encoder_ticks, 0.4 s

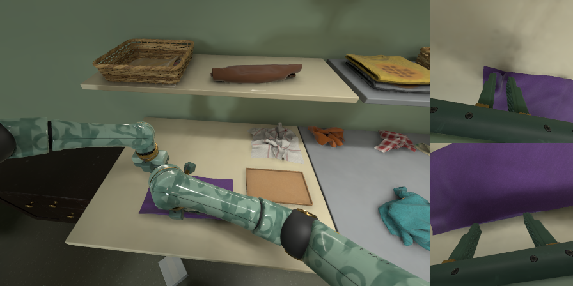R joints 47 -11 -75 88 78 -133 129, 345 123 881, 17 1 -99, 1 -100 0, 74. L joints 87 44 -113 90 103 -71 -111, 483 267 849, 1 -1 -100, 0 -100 1, 19. Torso joints 367. Base. Head 6 46. Camera 136 8 1405, 69 7 -72, 10 -99 0
2584,1928,1198,3053,2931,538,3521,74,3038,2546,762,3068,3216,1238,779,19,367,0,0,2048,2114,2570

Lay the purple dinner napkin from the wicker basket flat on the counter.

2584,1928,1198,3053,2932,538,3522,74,3016,2536,764,3049,3200,1256,772,19,367,0,0,2048,2114,2570
